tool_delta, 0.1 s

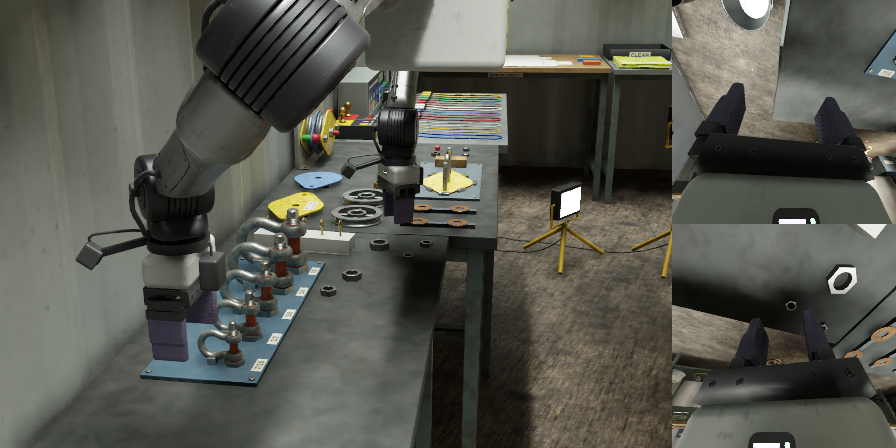R 115 495 1606, 0 100 -1, -31 1 95, 45. L -179 408 883, 0 100 1, 19 -1 98, 87. Base. Camera 597, -1 31 95, 100 2 0

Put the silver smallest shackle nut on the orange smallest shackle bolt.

R473506525500500495500 L500500500500500500500 B500500500
